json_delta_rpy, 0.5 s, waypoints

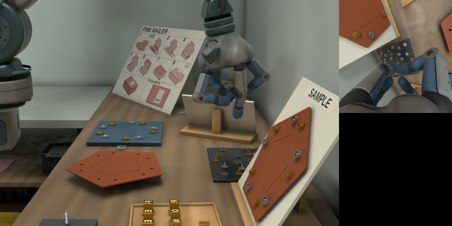R 568 -289 144, 21 -10 -97, 8 99 -9, 2, tips 0 0 158, 20 0 124, 0 21 125, -21 0 125. Base. Camera 81 -976 358, 42 87 -26, 90 -44 0

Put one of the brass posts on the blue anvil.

{"arm": {"position": {"x": 86.8, "y": 15.5, "z": -67.0}, "rotation": {"roll": -3.1, "pitch": -7.0, "yaw": -1.6}, "thumb": {"thumb_x": 0.0, "thumb_y": -0.3, "thumb_z": 0.2}, "index": {"index_x": 0.1, "index_y": 0.0, "index_z": -0.1}, "middle": {"middle_x": 0.0, "middle_y": 0.6, "middle_z": 0.3}, "ring": {"ring_x": -0.2, "ring_y": 0.0, "ring_z": -0.6}}, "base": {"forward": 0.3, "left": 0.0, "turn_left": 0.0}}
